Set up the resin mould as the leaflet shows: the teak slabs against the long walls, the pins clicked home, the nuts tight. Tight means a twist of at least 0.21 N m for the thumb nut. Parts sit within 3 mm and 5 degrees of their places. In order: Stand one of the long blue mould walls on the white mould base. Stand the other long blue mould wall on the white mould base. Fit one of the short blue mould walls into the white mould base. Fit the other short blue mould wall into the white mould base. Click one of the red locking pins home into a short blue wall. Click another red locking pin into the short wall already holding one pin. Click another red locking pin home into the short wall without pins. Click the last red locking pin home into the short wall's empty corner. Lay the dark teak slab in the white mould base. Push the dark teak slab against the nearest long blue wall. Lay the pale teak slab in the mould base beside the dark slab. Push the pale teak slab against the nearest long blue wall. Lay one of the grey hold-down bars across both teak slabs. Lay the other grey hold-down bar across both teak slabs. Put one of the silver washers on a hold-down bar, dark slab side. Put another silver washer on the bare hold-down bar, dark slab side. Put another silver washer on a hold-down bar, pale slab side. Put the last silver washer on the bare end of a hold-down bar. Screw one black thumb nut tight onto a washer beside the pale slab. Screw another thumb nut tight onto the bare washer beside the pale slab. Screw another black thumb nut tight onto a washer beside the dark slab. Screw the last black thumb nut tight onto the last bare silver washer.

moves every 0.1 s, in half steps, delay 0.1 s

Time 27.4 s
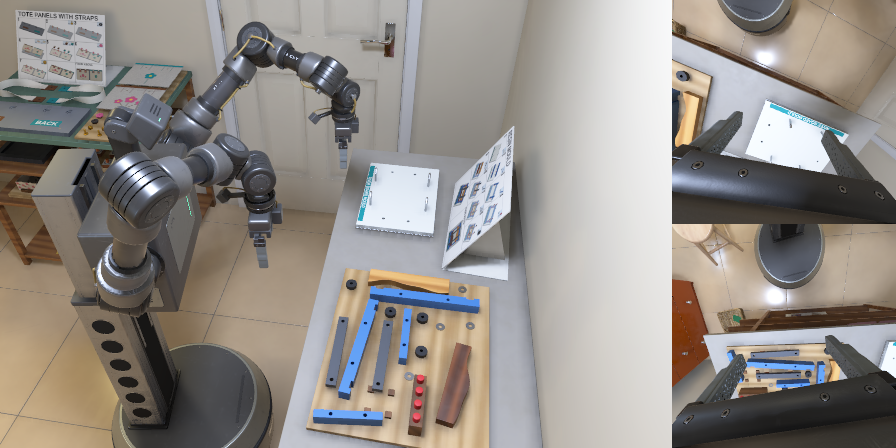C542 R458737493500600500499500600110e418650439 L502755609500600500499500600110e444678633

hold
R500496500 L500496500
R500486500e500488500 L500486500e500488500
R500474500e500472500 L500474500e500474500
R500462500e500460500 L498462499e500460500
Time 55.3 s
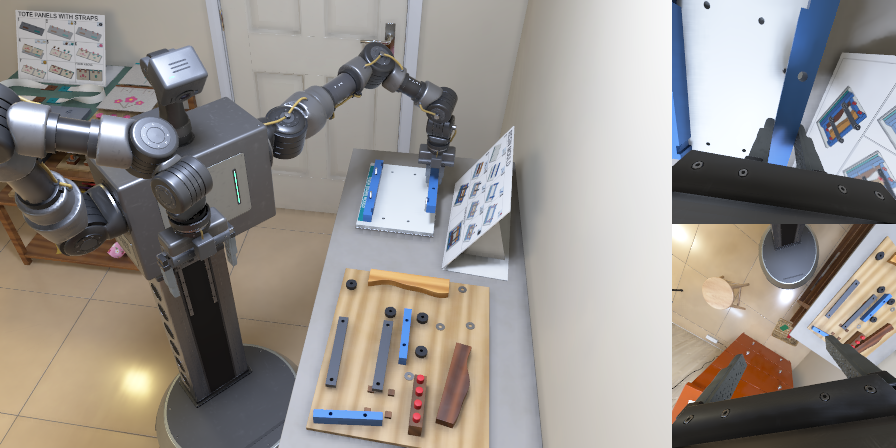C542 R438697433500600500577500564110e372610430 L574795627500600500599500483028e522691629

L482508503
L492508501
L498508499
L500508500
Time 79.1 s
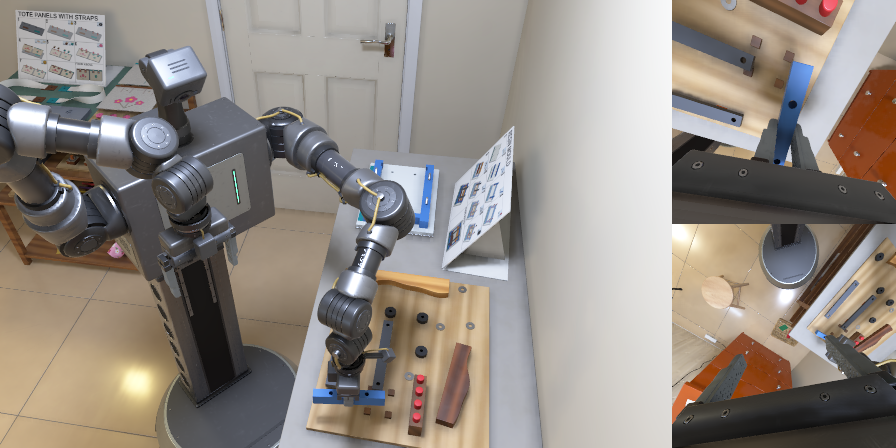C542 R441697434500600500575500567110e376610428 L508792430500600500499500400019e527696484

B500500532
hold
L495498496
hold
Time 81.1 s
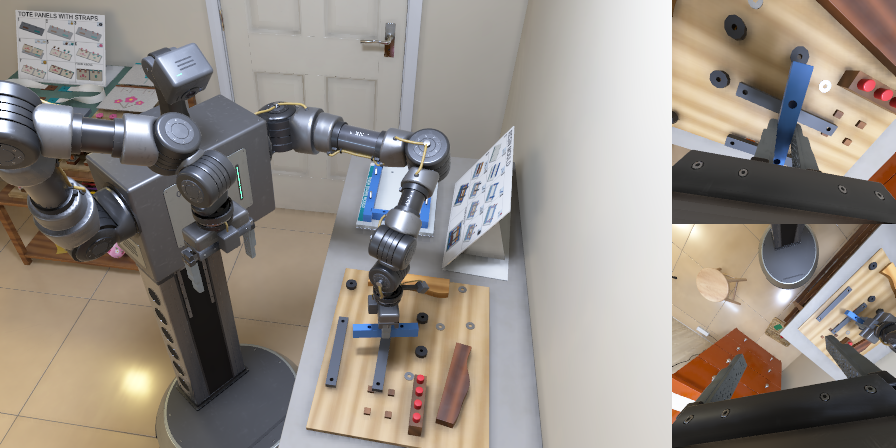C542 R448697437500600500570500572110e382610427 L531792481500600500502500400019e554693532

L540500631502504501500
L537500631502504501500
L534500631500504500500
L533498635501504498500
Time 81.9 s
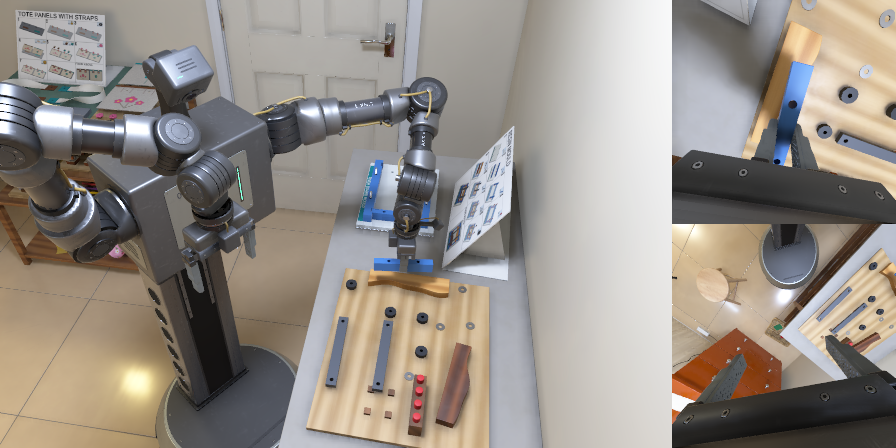C542 R448697437500600500570500572110e382610427 L545791537499600500495500400019e551694594

L523502635501504498500
L522500633501504498500
L520498635501504498500
L519498636502504501500
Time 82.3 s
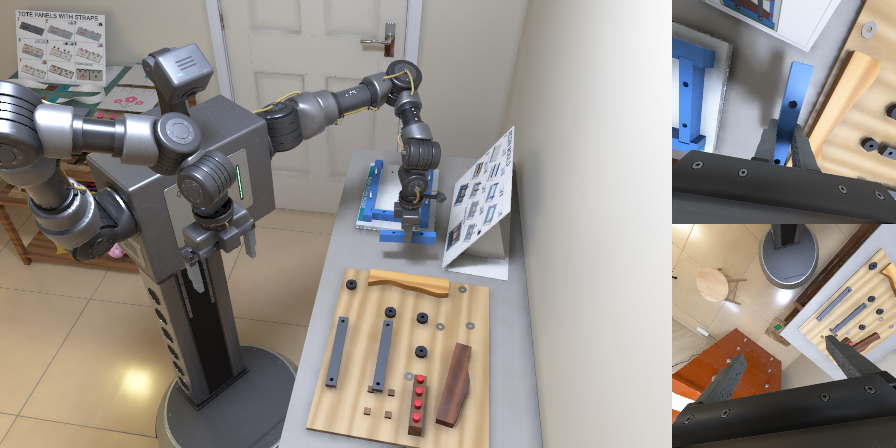C542 R448697437500600500570500572110e382610427 L550792565500600500492500400019e534699621

L516500636500504500500e408512590
L516500636501504498500e416492572
L515498638503504500500e426480557
L515498635501504498500
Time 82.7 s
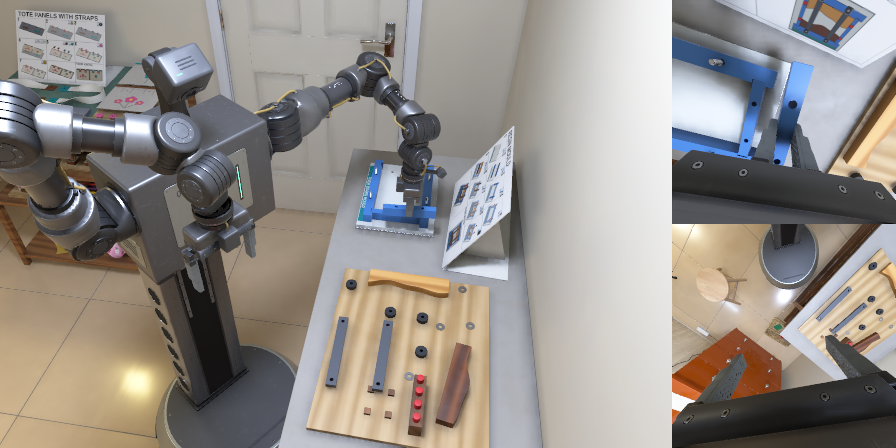C542 R448697437500600500570500572110e382610427 L553792594499600500489500401019e516699637

L512498635501504498500
L509498635501504498500
L506500638500504500500e455494524
L505500637500504500500
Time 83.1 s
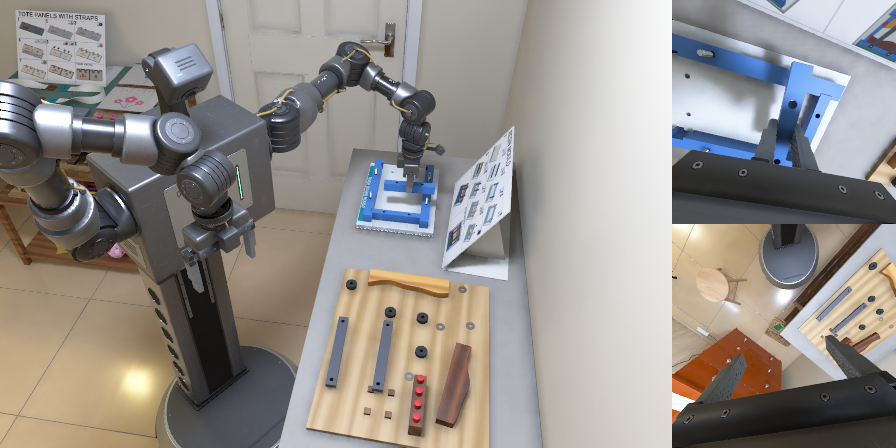C542 R448697437500600500570500572110e382610427 L555791626499600500486500401019e504697644

L504500639501504498500
L502500635503504500500
L499504619503504500500
L499512598e514504496
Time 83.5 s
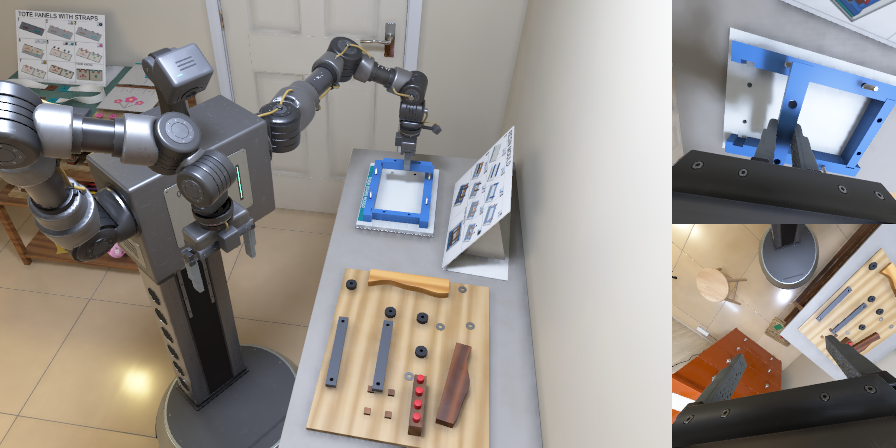C542 R448697437500600500570500572110e382610427 L555792651499600500484500401019e502694645

L500528564501502498500e514518493
L501540533
L502538510
L502528501
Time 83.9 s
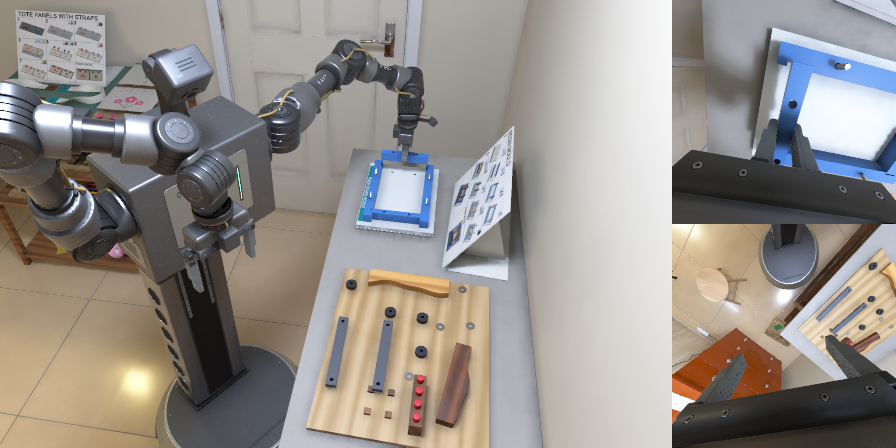C542 R448697437500600500570500572110e382611427 L555798663500600500482500402019e505698644

L500514497
L498504499
hold
hold
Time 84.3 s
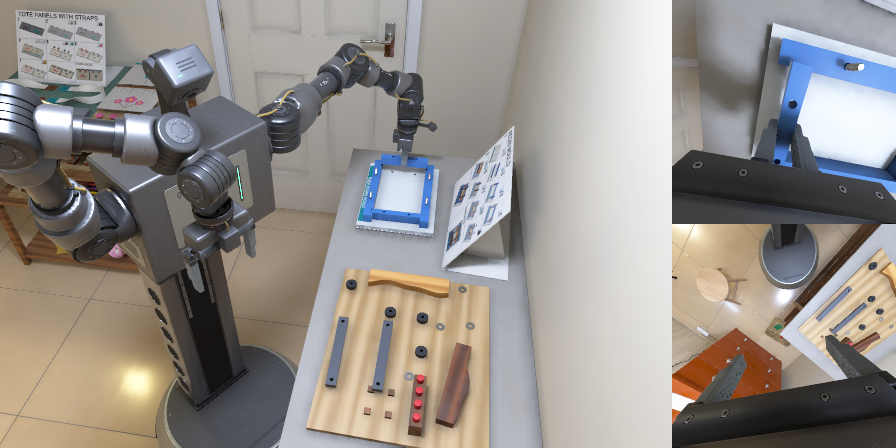C542 R448697437500600500570500572110e382611427 L555801663500600500483500402019e506699643

hold
L501504498
L501508498
L498510499
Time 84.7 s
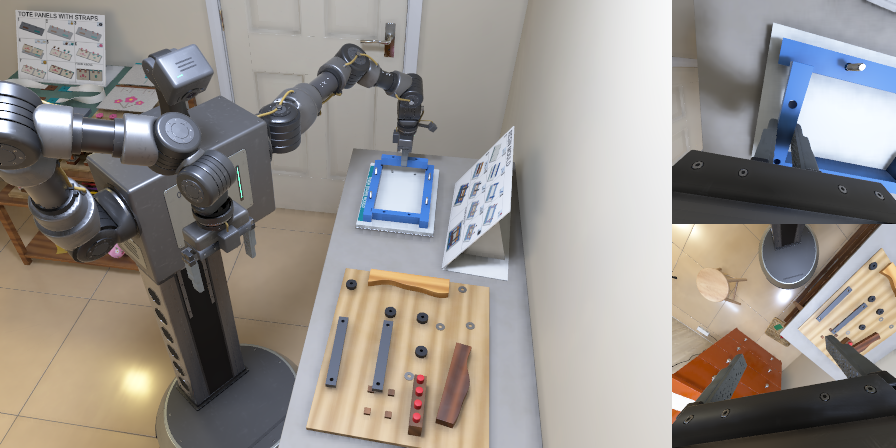C542 R448697437500600500570500572110e382611427 L556802663500600500482500402019e506700643

L497510500
L499510502
L500508500
L500508500
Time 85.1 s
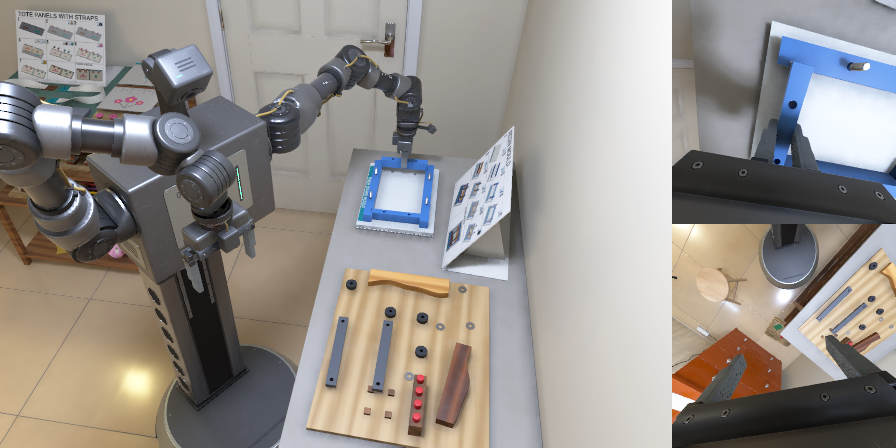C542 R447697437500600500570500572110e382610427 L555803663501600500482500402020e506701643

hold
hold
hold
hold
L500494500
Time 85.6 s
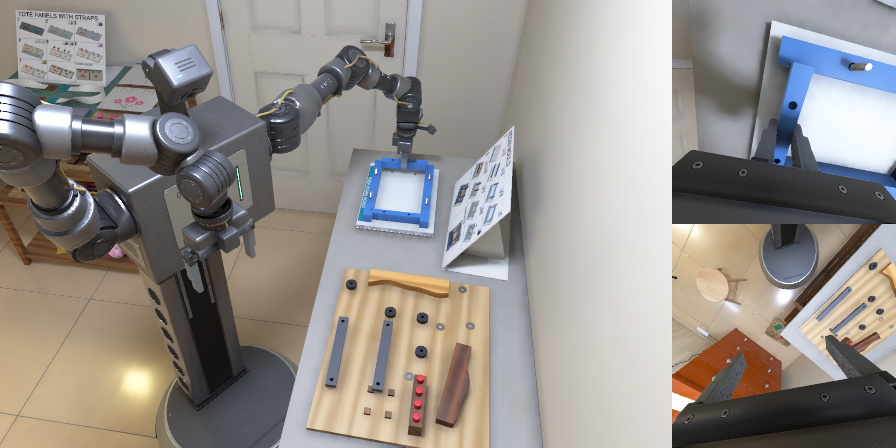C542 R448697437500600500570500572110e382611427 L555804663501600500482500402019e506701643

L500488500
L500484500
L498486499
L497490500
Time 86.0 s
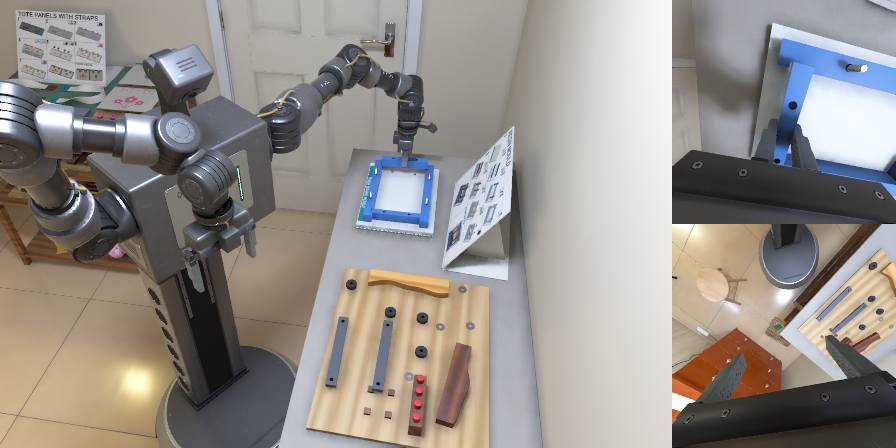C542 R448697437500600500570500572110e382611427 L556802663500600501482500402019e506699643

hold
hold
hold
L498504499499500504500
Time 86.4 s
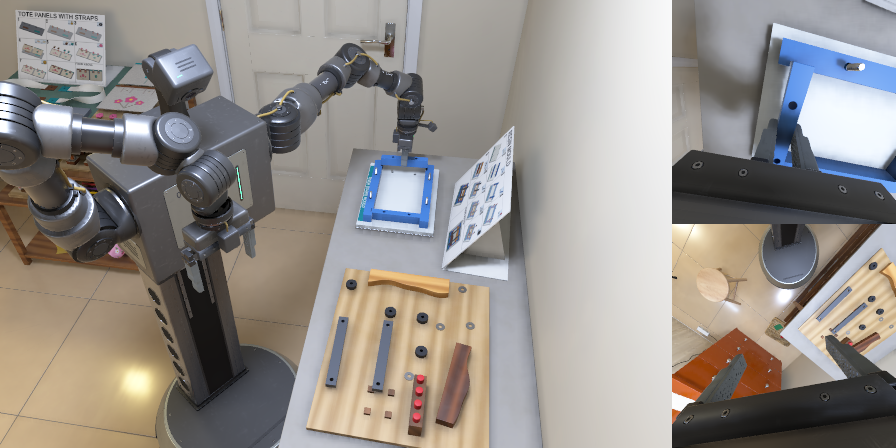C542 R448697437500600500570500572110e382611427 L555801663500600500483500402019e506699643

L497508500501500508500
L500510500
L501510498
L500508500
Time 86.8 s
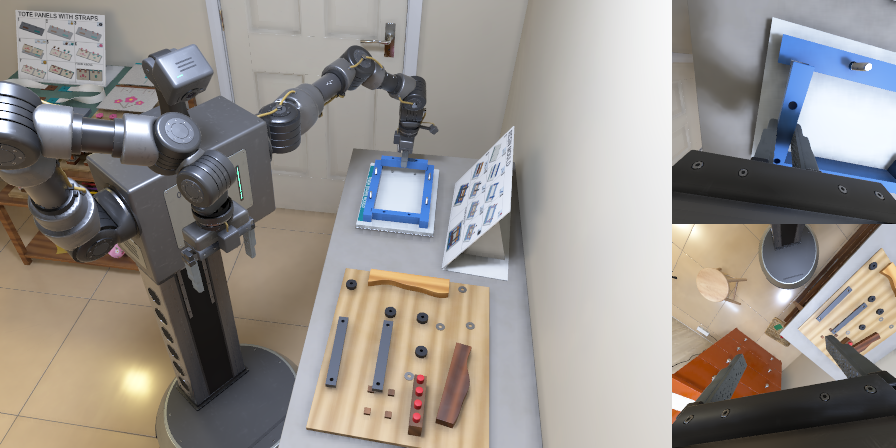C542 R448697437500600500570500572110e382610427 L556803663496600501483500402019e510700641

L497508500
hold
hold
hold
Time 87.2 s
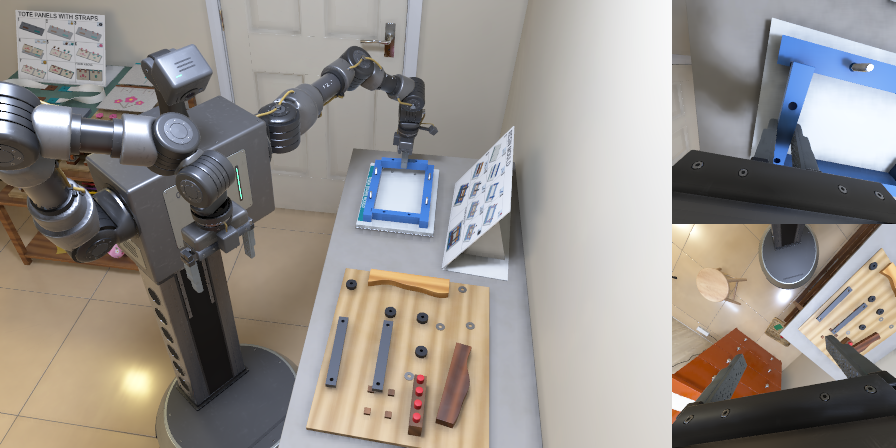C542 R448697437500600500570500572110e382611427 L555804663497600500483500402020e509700641

hold
L497494500
L497488500
L500484500
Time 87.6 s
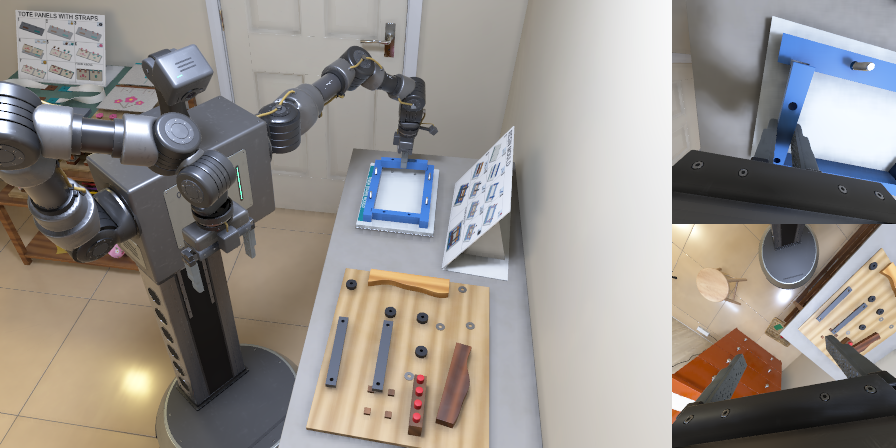C542 R448697437500600500570500572110e382611427 L555803663496600501482500402019e510700641

L499486502
hold
L498496499
hold
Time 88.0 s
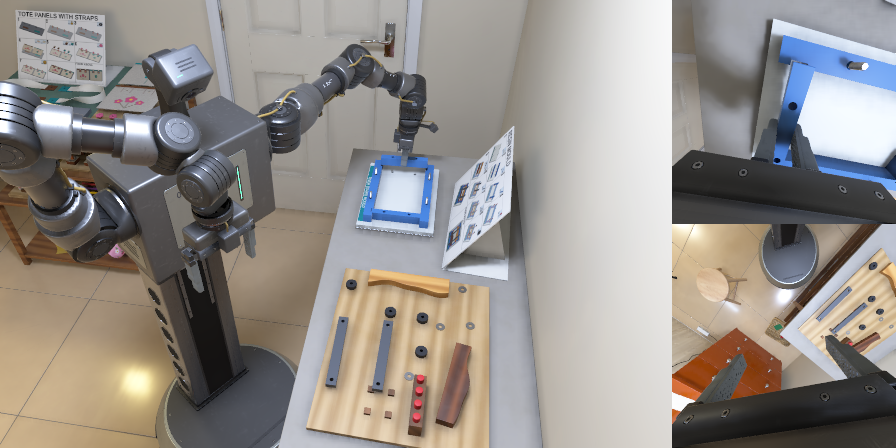C542 R448697437500600500570500572110e382611427 L555801663496600501482500402019e509699641

L500498500
L500500500
L500504500500500503500
L498506499502500507500
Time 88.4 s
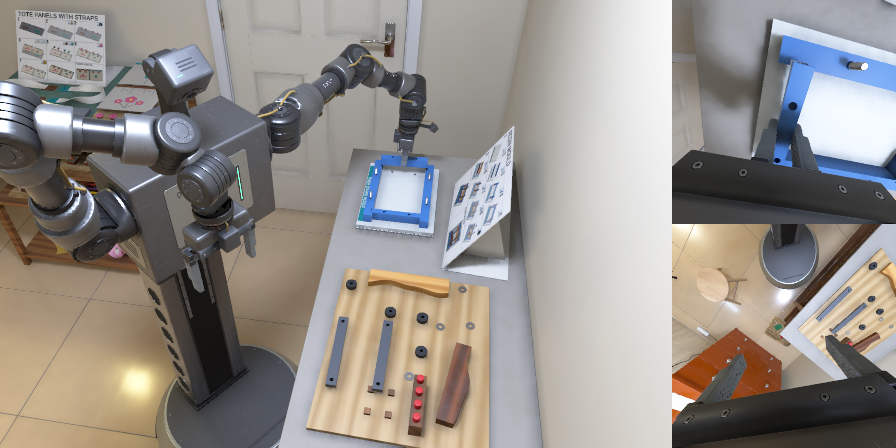C542 R448697437500600500570500572110e382611427 L555802663495600501483500402019e510699641

L500508500
L500510500
L499510502
L498508499
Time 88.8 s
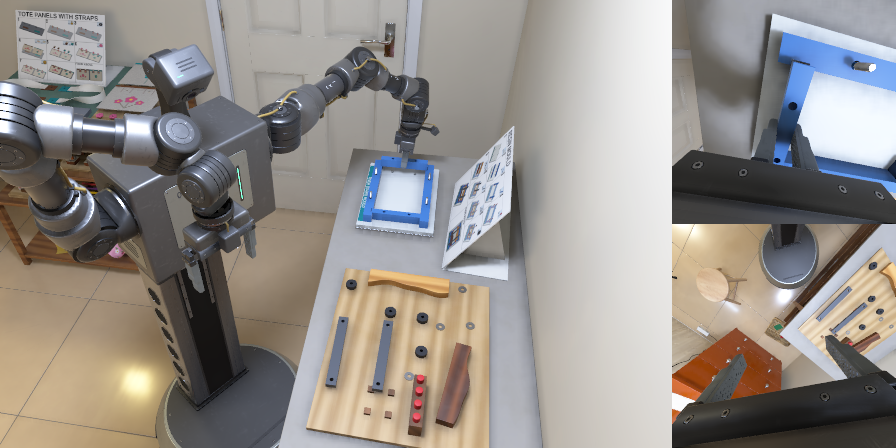C542 R448697437500600500570500572110e382611427 L555804663493600501483500402019e512700639

hold
L500500500
hold
hold
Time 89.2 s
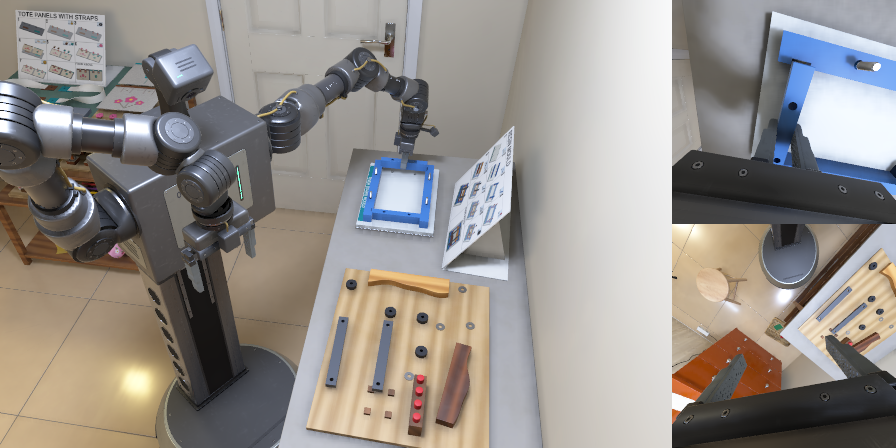C542 R448697437500600500570500572110e382611427 L555804663493600501483500402019e513700639

L500510500e500512497
L500520500
L501526498
L500526500
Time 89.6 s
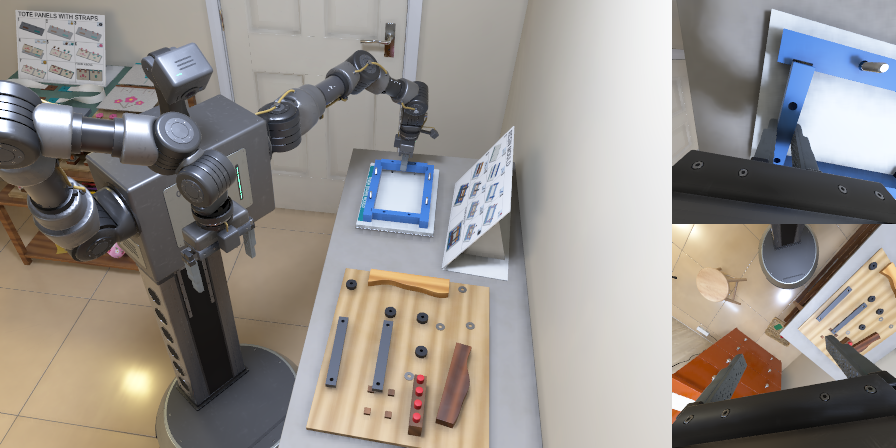C542 R448697437500600500570500572110e382610427 L555808663493600501483500402019e514703638

L498518499
L498508499
hold
L500500500
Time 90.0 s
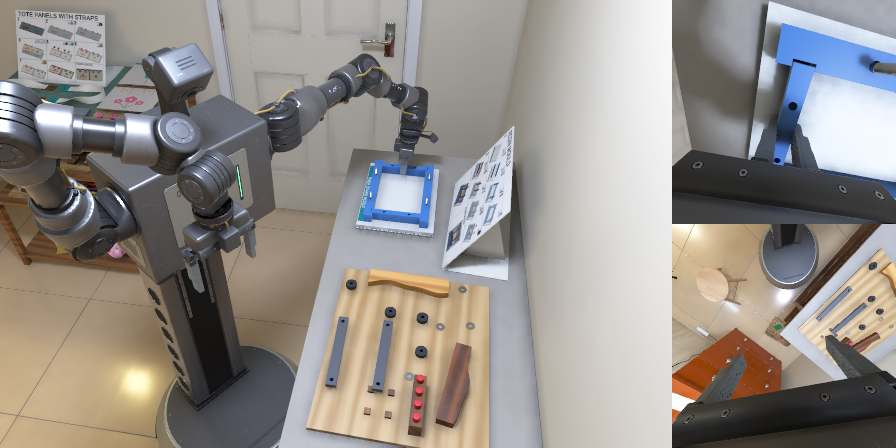C542 R448697437500600500570500572110e382610427 L555810663493600502483500402019e515704638

hold
hold
L500500500500500500510
hold
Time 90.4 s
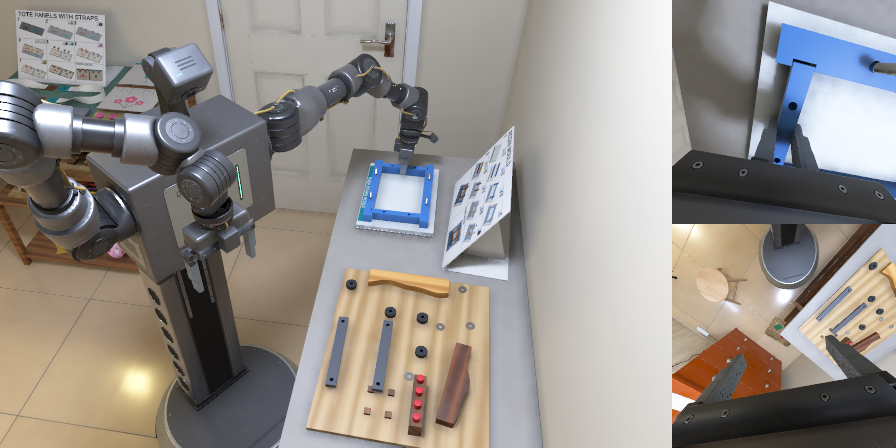C542 R448697437500600500570500572110e382610427 L555810663493600502483500402019e515704638

hold
hold
L500498500
L500488500
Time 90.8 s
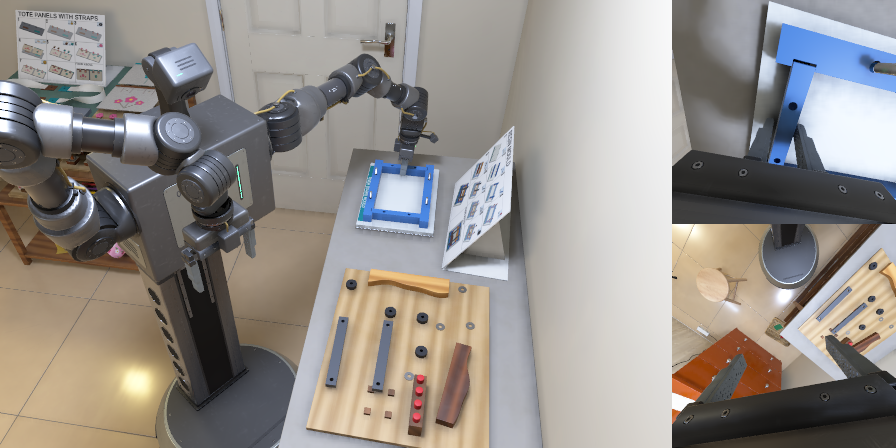C542 R448697437500600500570500572110e382610427 L555811663493600501483500402029e515704638

L499472502
L498450499
L498432493500498500500
L497432476500496500500
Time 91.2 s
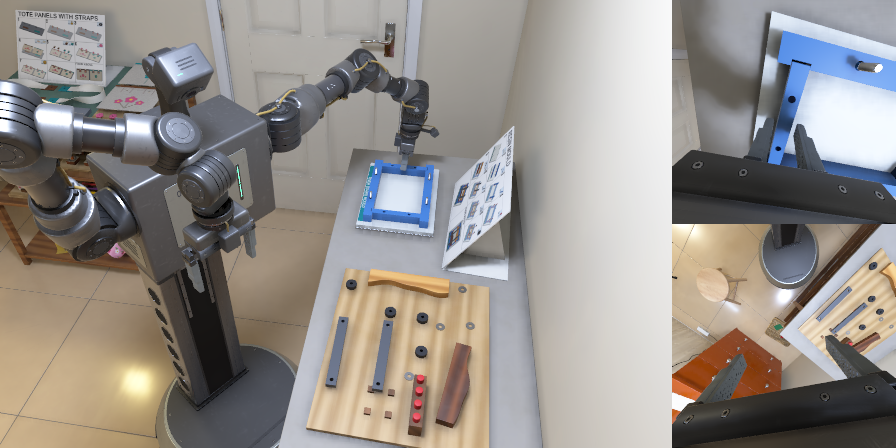C542 R448697437500600500570500572110e382610427 L555801663493600502483500401029e511699640

L497446452500494500509
L497468418500492500500e470494516
L497488388500488500500e481498510
L497498370498484499500e495496503
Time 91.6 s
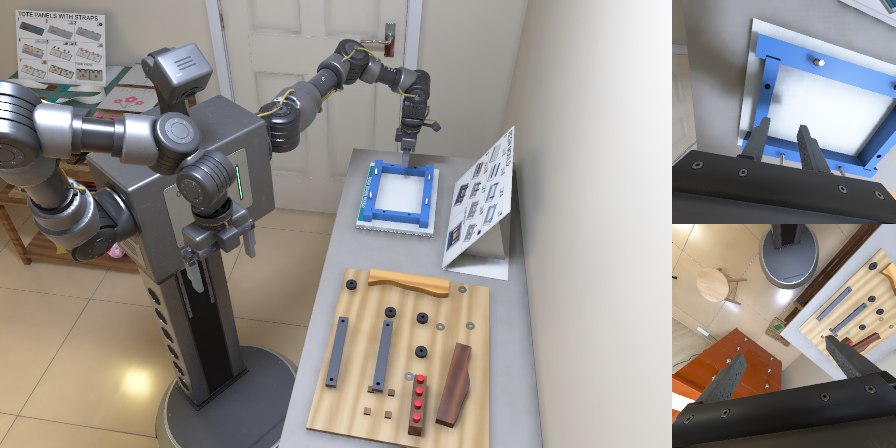C542 R448697437500600500570500572110e382610427 L555793647493600502489501401038e505696643

L495500363498484499500e508500497
L493500359500484500500e522510487
L493500359500484500500
L495500357498484499500
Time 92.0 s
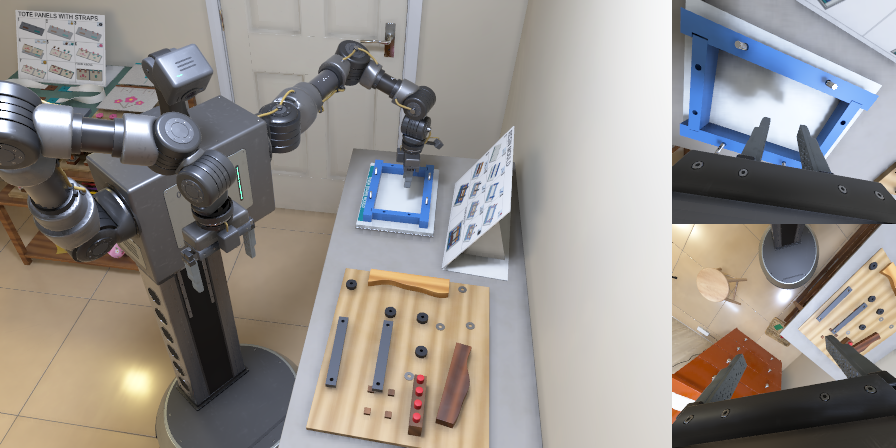C542 R448697437500600500570500572110e382610427 L554793618494600501501501400038e509697641

L495500360498484499500
L495500360500484500500
L495500360500484500500
L494500362500484500500
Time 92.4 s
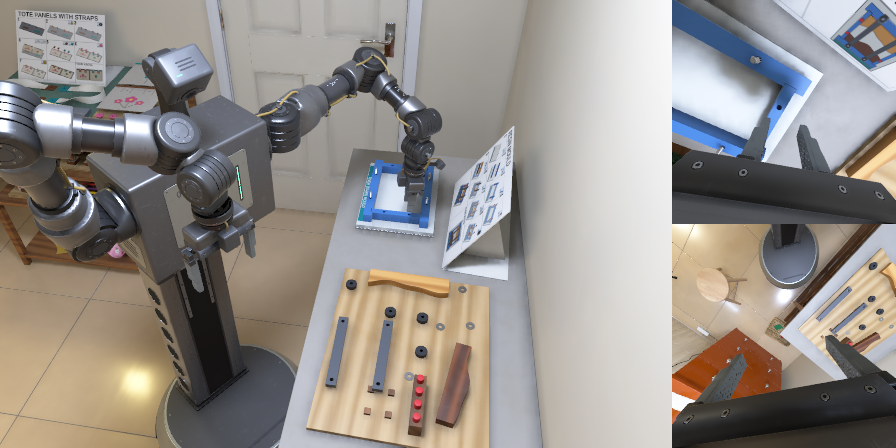C542 R448697437500600500570500572110e382610427 L553794589495600501512502401038e523698632

L495500360498484499500
L495500360498484499500
L494500362500484500500e584500395
L494498362501484498500e580498381
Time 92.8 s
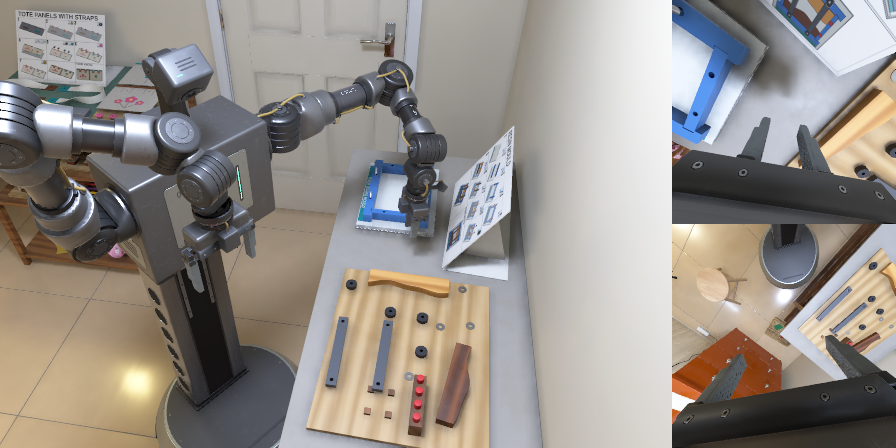C542 R448697437500600500570500572110e382610427 L552794560496600501523502403038e541700613

L496498361500484497500e571496373
L494500362498484499500
L494498362498484499500
L494498362500484500500
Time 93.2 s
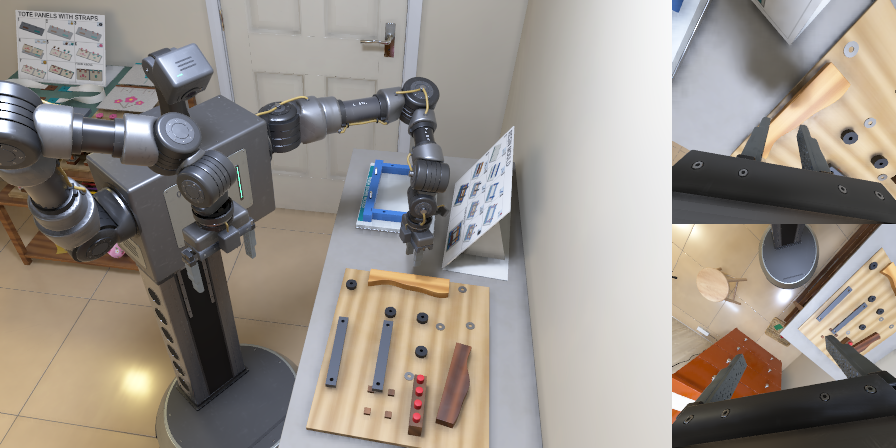C542 R448697437500600500570500572110e382610427 L551794531497600500535501406038e554700586

L495500363500484500500
L494500362498484499500e516502363
L495500363500486497500
L495498363500486497500
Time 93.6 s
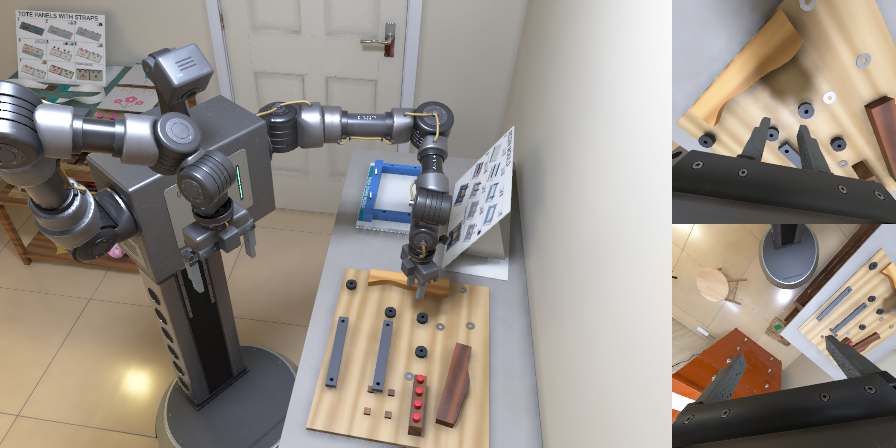C542 R448697437500600500570500572110e382610427 L550794502498600501545501411038e558700556

L494498364500484497500
L494498362498484499500
L494500362498484499500e464494368
L494504364498484499500e454496367
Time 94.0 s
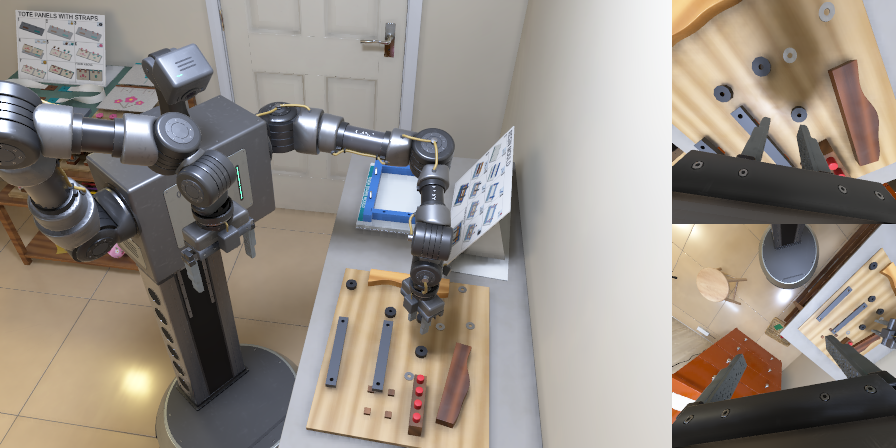C542 R448697437500600500570500572110e382610427 L549794473498600500555501417038e553701528

L495506368500486497500
L495506390500488497500
L497504415498490499500
L501500453
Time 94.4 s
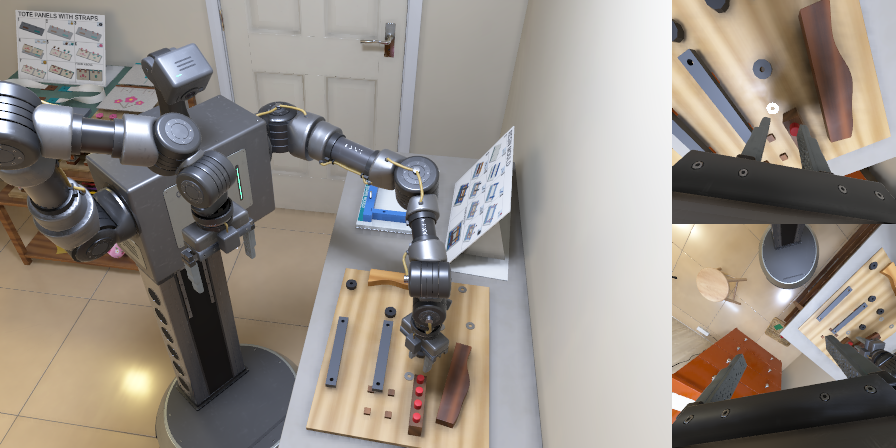C542 R448697437500600500570500572110e382610427 L548795449499600501563501422038e541703505

L501500480498498499500
hold
L501500498
hold
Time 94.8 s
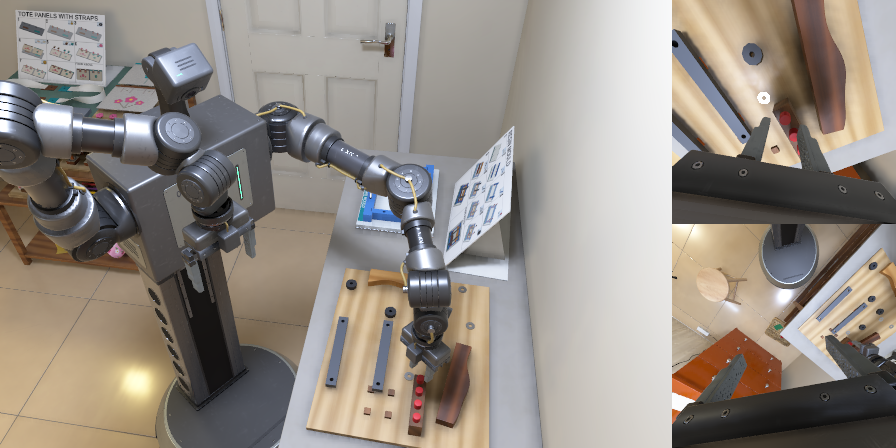C542 R448697437500600500570500572110e382610427 L548795447500600500564500423038e540703502

hold
L500518500500500500494
L502536501
L502542501
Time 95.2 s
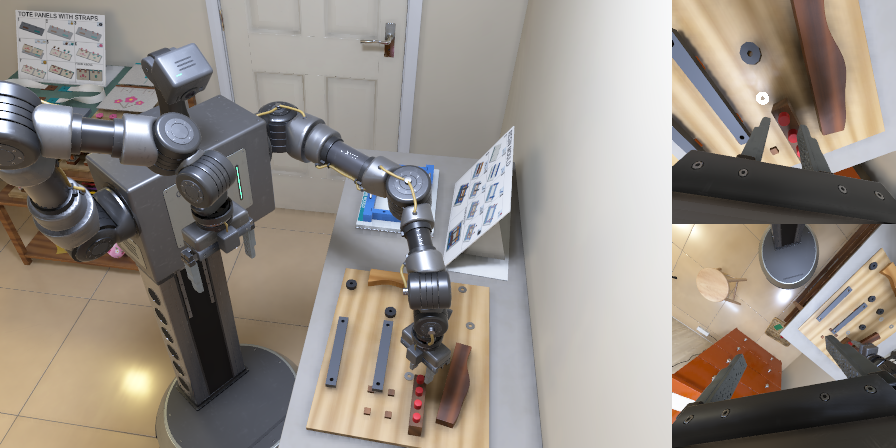C542 R448697437500600500570500572110e382610427 L548798447500600500564500423032e539706502

L501532498
L498518499
hold
L500500500
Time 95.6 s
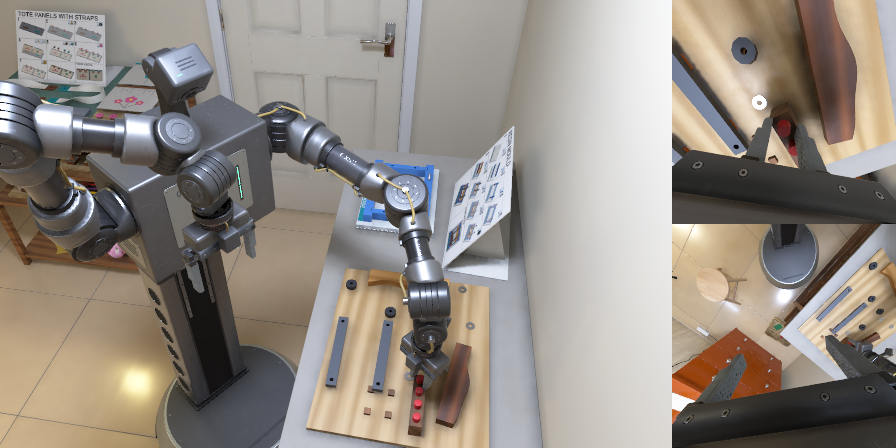C542 R448697437500600500570500572110e382610427 L548803446500600500564500423032e538709501

hold
L500500500500500500476
hold
hold
hold
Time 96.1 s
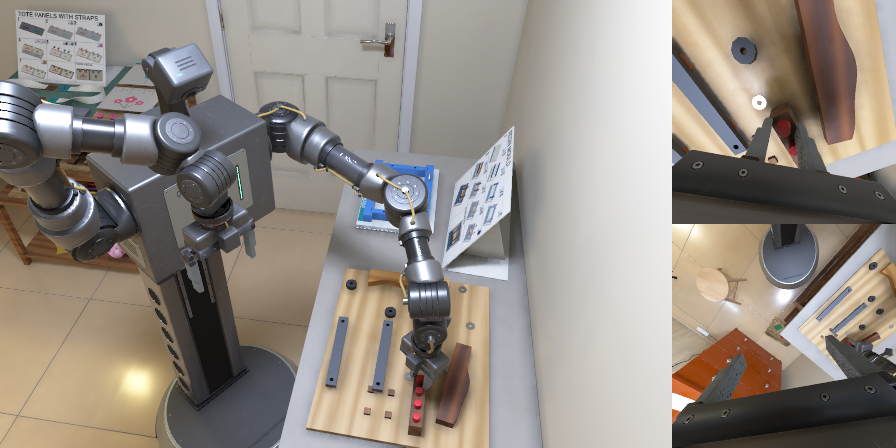C542 R448697437500600500570500572110e382610427 L548803446500600500564500423022e538709501

hold
hold
L502494501
L502486501
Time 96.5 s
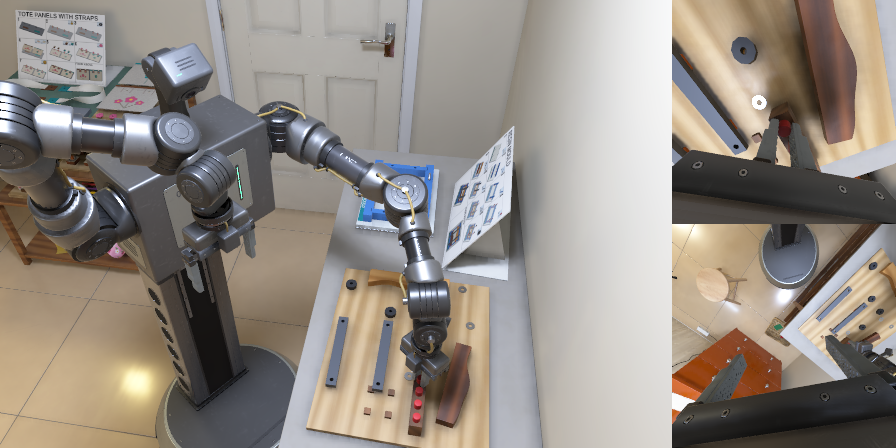C542 R448697437500600500570500572110e382610427 L548803446500600500564500423017e538708501

L500472500
L499458502
L499446502e509454508
L500438500e506444505
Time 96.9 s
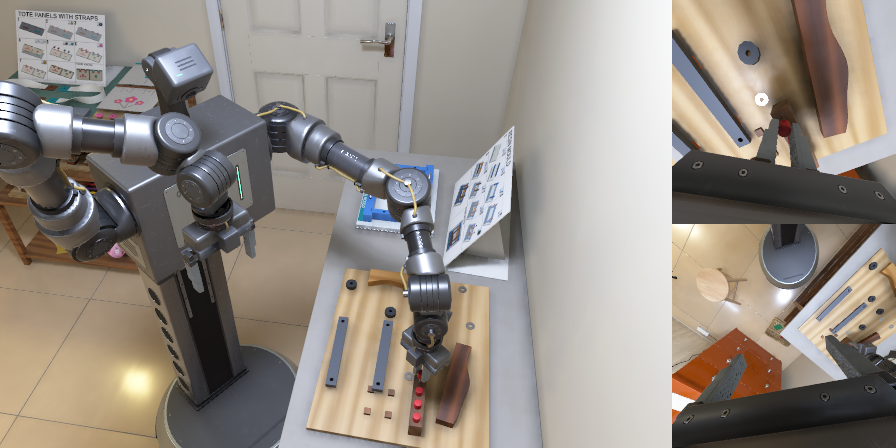C542 R448697437500600500570500572110e382610427 L548794446500600500564500423017e540702502

L500442500e503450503
L500448500
L499462502
L500478500
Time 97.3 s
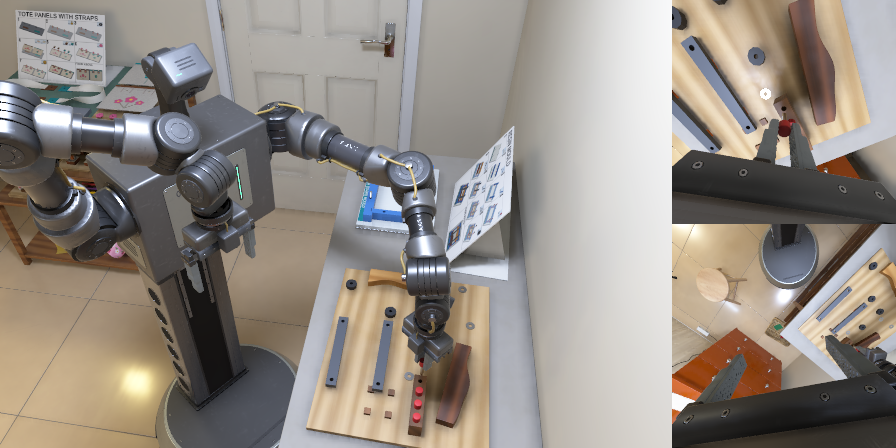C542 R448697437500600500570500572110e382610427 L548784447500600500564500423017e540694503

Le498488499
L500498500
hold
hold
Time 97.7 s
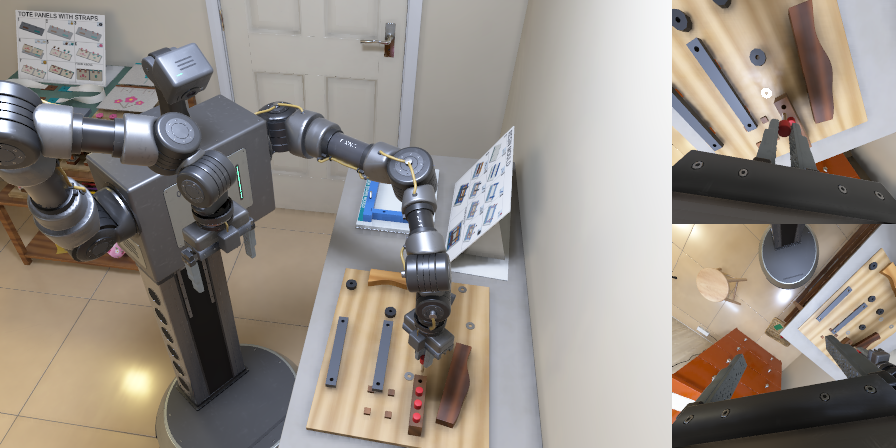C542 R448697437500600500570500572110e382610427 L548783446500600500564500423017e540692503

hold
L501500517
L502500537
L508498570
L510500601
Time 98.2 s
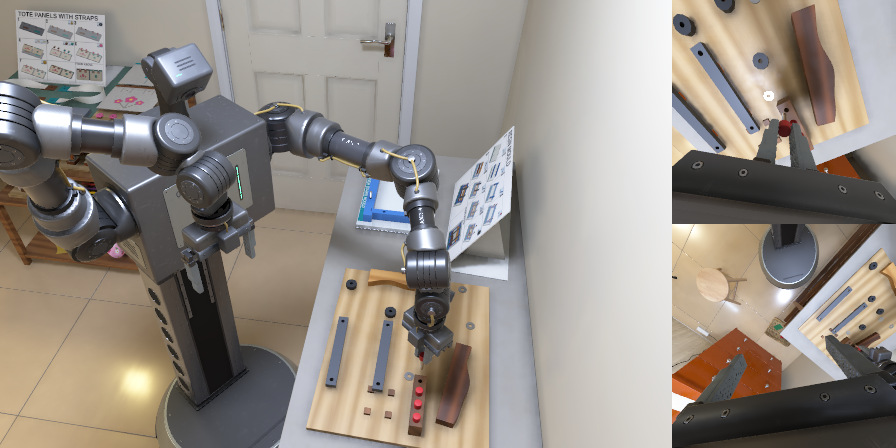C542 R448697437500600500570500572110e382610427 L549783454500600500564500423017e545692511

L513500625500500500500
L512500635e550488628
L511498640
L509498638
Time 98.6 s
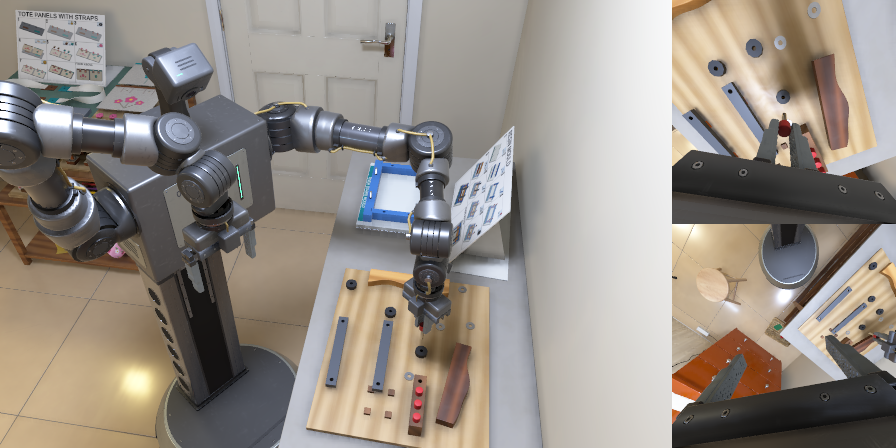C542 R448697437500600500570500572110e382610427 L551783478500600499563499423017e556690537

L511500637
L511500640
L512500638
L512500641
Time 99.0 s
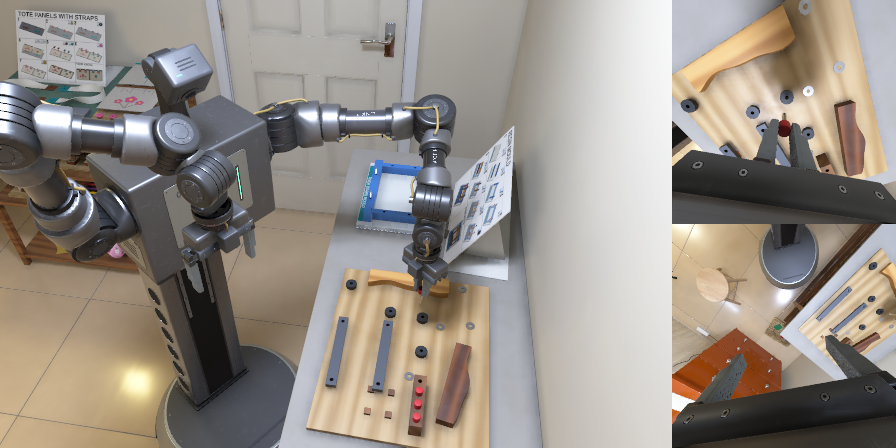C542 R448697437500600500570500572110e382610427 L553783506500600500563500423017e558691566

L511500640e477502636
L511500637e467502635
L511500637
L511500637
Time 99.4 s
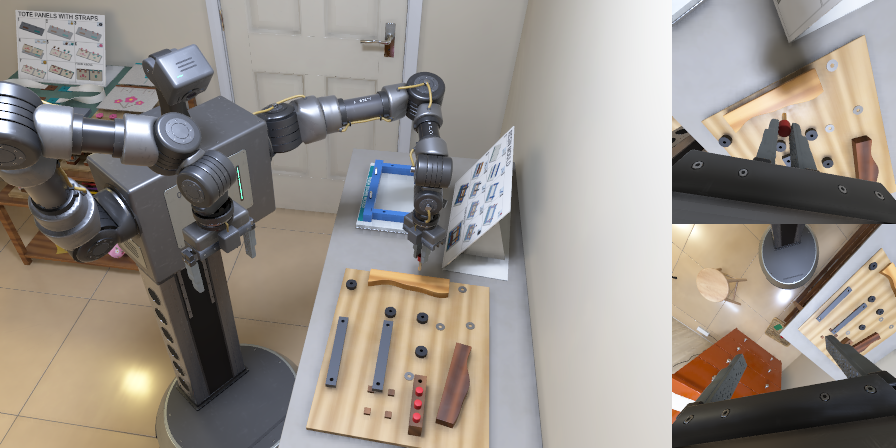C542 R448697437500600500570500572110e382610427 L555783535500600500563500423017e551692595

L511502640
L512500635
L512498638
L511500637
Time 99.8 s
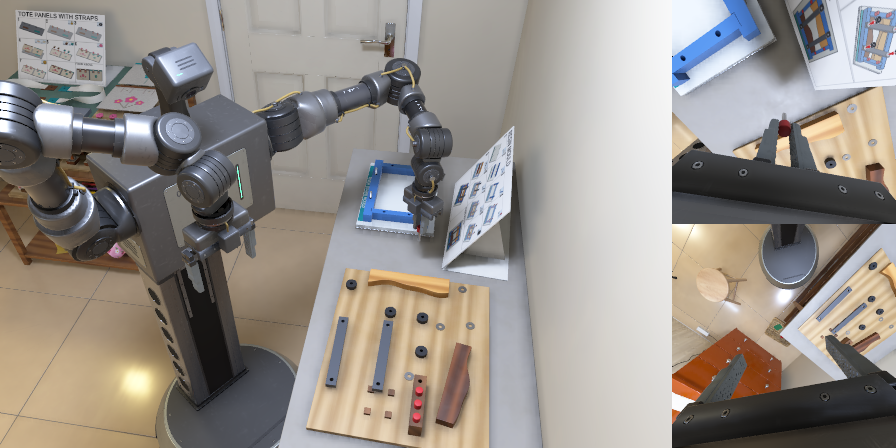C542 R448697437500600500570500572110e382610427 L558783564500600499563500423017e535698621

L509502635
L512502635e423502570
Re500502503 L512500638e430476556
L511498640e436454545
